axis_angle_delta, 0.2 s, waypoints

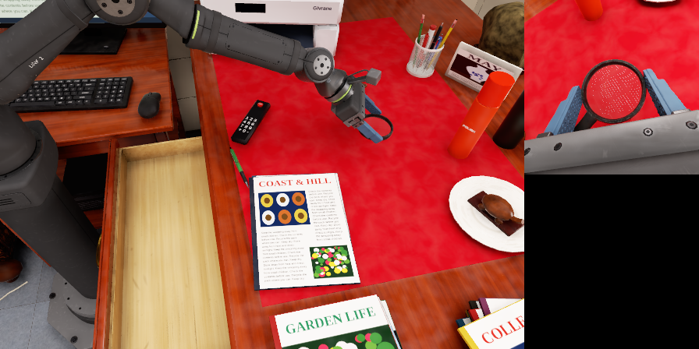R 900 -102 208, 69 -27 -67, -36 -93 0, 83. Camera 508 -690 838, 12 61 -78, 98 -20 -1

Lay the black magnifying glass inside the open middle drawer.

position: -2.2 -0.5 0.5; rotation: -0.21 0.12 0.97 2.1; gripper: 7.3
